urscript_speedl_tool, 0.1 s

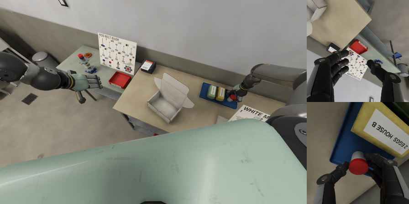R 647 719 423, 17 99 3, -18 0 98, 41, tips 0 -29 146, 23 23 147, 0 29 148, -23 24 147. L -332 455 346, 9 84 53, -96 22 -19, 44, tips 0 32 145, 23 -31 147, 0 -30 146, -23 -30 146. Base. Head -11 62. Camera 768, 0 88 47, 100 0 0

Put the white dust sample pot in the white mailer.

speedl(in_tool([0.000, 0.000, 0.000, 0.00, 0.00, 0.00]), a=5) # right
rq_move(203) # right
set_thumb([0.000, 0.032, -0.008]) # right
set_index([0.000, -0.014, -0.002]) # right
set_middle([0.000, -0.017, 0.002]) # right
set_ring([0.000, -0.024, 0.002]) # right
speedl(in_tool([0.000, 0.000, 0.000, 0.00, 0.00, 0.00]), a=5) # left
rq_move(164) # left
set_thumb([0.000, 0.000, 0.000]) # left
set_index([0.000, 0.000, 0.000]) # left
set_middle([0.000, 0.000, 0.000]) # left
set_ring([0.000, 0.000, 0.000]) # left
set_base([0.000, 0.000, 0.00])
set_head([0.00, 0.00])
